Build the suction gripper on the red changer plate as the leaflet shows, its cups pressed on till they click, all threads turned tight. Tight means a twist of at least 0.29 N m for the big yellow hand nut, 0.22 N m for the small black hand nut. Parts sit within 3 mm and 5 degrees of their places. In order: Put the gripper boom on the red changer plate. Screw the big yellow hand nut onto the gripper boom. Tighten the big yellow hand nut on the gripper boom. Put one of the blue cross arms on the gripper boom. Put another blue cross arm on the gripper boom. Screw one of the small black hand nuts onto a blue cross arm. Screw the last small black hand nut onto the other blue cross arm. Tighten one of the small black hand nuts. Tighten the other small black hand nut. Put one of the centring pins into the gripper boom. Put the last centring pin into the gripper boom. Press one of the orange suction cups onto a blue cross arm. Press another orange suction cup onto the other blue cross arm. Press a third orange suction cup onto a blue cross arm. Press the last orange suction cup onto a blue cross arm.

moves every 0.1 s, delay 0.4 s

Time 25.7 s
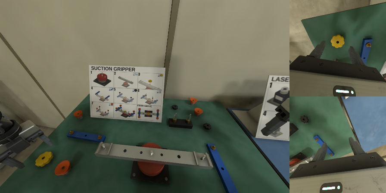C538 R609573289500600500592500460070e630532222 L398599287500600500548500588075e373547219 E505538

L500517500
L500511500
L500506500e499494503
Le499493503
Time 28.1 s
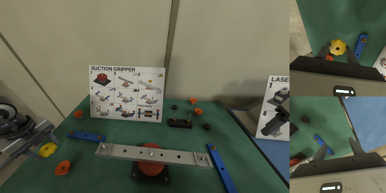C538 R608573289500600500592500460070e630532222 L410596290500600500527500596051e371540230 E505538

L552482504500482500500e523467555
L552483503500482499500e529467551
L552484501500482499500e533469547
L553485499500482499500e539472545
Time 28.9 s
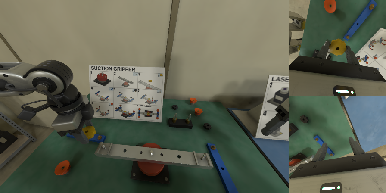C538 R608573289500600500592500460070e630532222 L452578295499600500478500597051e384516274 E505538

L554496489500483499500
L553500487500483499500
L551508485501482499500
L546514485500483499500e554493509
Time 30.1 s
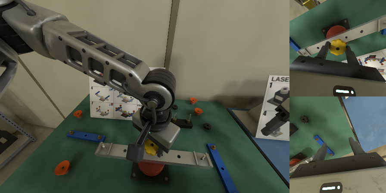C538 R608573289500600500592500460070e630532222 L506579284500600500424500565051e440499300 E505538

hold
L500508501
L500516501501499500500
L500517501
L500513500500500500500
L500510500
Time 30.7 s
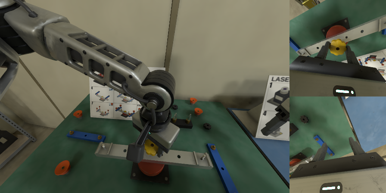C538 R608573289500600500592500460070e630532222 L506580284500600500424500565051e440499300 E505538

L500507500
L500505500
L500504500
hold
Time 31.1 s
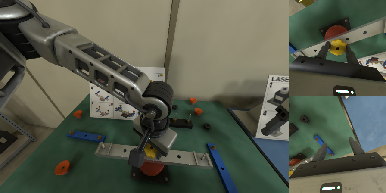C538 R608573289500600500592500460070e630532222 L505586285500600500424500564051e442502302 E505538

hold
L499501500500523500500
L499501500500545500500
L500501500500555500500
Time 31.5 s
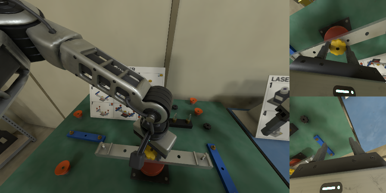C538 R608573289500600500592500460070e630532222 L506588285500600500424500565051e442503302 E505538

L500501500500556500500e498508503
L500501500500556500500
L500501500500556500500
L499501500500557500500
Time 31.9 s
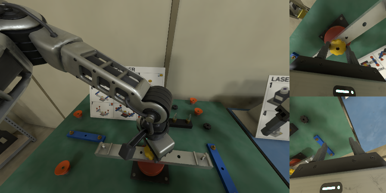C538 R608573289500600500592500460070e630532222 L506588285500600500456500590051e441505303 E505538

L500501500500557500500
L500501500500556500500e498505502
L500501500500556500500
L500501500501556500500
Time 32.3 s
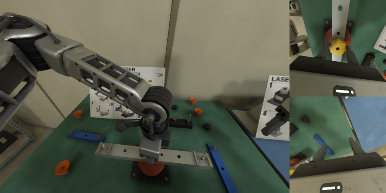C538 R608573289500600500592500460070e630532222 L506588285500600500535500594051e440509304 E505538

L499501500500556500500
L499501500500556500500
L499501500501556500500e499505501
L500501500500556500500
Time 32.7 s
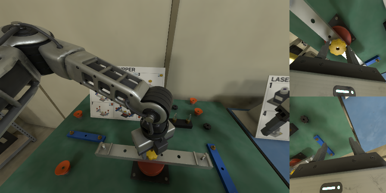C538 R608573289500600500592500460070e630532222 L506588285500600500593500537051e440512305 E505538

L500501500500556500500
L499501500500555500500
L499501500500555500500e500503500
L499501500500556500500
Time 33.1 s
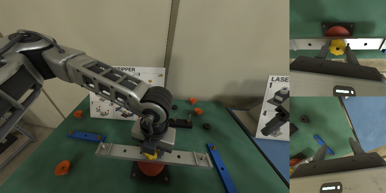C538 R608573289500600500592500460070e630532222 L506588285500600500591500458051e439515306 E505538

L499501500500553500500
L499501500501533500500
L499500500501512500500
hold
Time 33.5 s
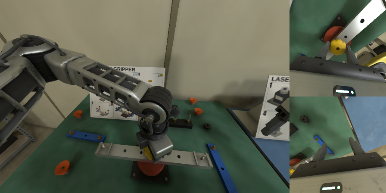C538 R608573289500600500592500460070e630532222 L506588285500600500531500405051e439518307 E505538

hold
L499501500500500500510
L499501500500500500509
hold
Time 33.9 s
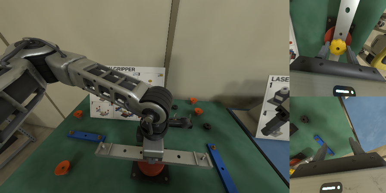C538 R608573289500600500592500460070e630532222 L506588285500600500492500400051e438519307 E505538

hold
L501499501501496500500
L501499500501477500500
L500500500500457500500
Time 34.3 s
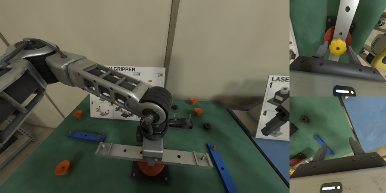C538 R608573289500600500592500460070e630532222 L505589285500600500491500400060e438519307 E505538

L500500500500446500500e501494499
L500500501500444500500
L500500500500444500500
L500500500500445499500e499494499
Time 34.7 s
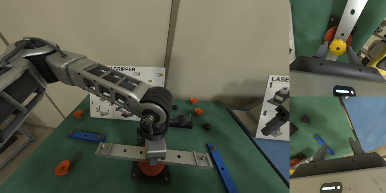C538 R608573289500600500592500460070e630532222 L506588285500600501514501401060e439519307 E505538

L500500500500445499500
L500500500500444500500
L500500500500444500500e503493498
L500500500500445500500
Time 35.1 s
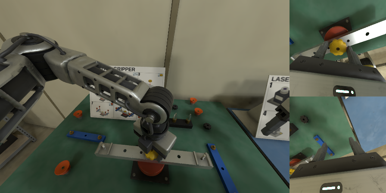C538 R608573289500600500592500460070e630532222 L506588285500600500582501442060e439517306 E505538

L500500500500445499500
L500500500500444499500e501492498
L500500500500444500500
L500500499500445500500
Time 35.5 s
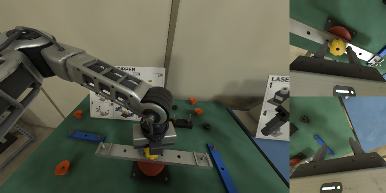C538 R608573289500600500592500460070e630532222 L506589285500600501598500520060e440514306 E505538

L500500499500445500500
L500500500500444500500e502490497
L500500501500444500500
R500500500 L500500500500445499500
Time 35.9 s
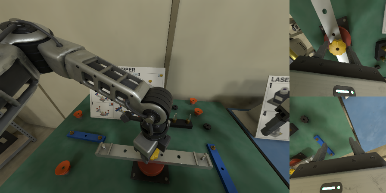C538 R608574289500600500592500460070e630532222 L506589285500600500553500585060e440511305 E505538

L500500500500445500500
L500500500500444500500e505488495
L500500500500444500500
L500500500500445500500
